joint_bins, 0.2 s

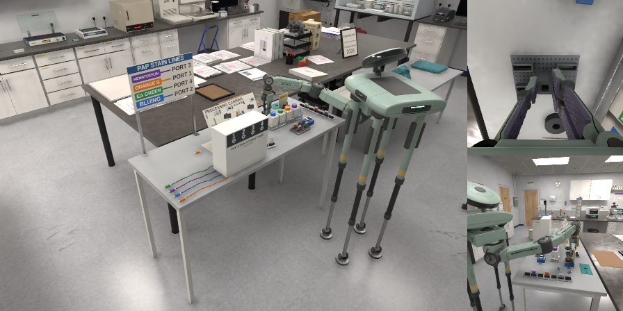R joints -32 102 -84 52 96 -102 -38, 569 562 935, 0 0 -100, -84 -55 0, 22. Torso joints 599. Base. Camera -1585 1237 2023, 82 -16 -55, -20 -98 -1

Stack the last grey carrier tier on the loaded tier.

127 129 129 126 128 127 127 0 128 128 128 128
